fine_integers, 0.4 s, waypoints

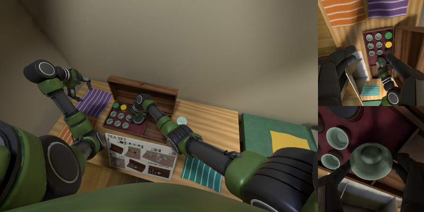R 485 182 83, 0 0 -100, 39 -92 0, 71, tips 0 -44 146, 12 44 147, -12 44 147. L 489 440 387, 0 0 -100, 90 -43 0, 63, tips 0 41 146, 12 -39 147, -12 -39 147. Base. Head 3 60. Camera 101 6 963, 49 2 -87, 5 -100 0
48473,18185,8322,30734,6311,-37,7120,0,-4422,14556,1152,4449,14668,-1151,4367,14653,48882,43965,38731,-26483,-16813,-6,6293,0,4063,14552,1151,-3939,14679,-1152,-3942,14690,0,0,0,511,10508

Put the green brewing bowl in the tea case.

48551,18160,6090,30739,6304,-9,5628,0,-3426,14484,1152,3603,14609,-1151,3583,14593,48875,43970,38729,-26485,-16816,-4,6339,0,4091,14554,1152,-3918,14682,-1151,-3979,14693,0,-15,-1,523,10503
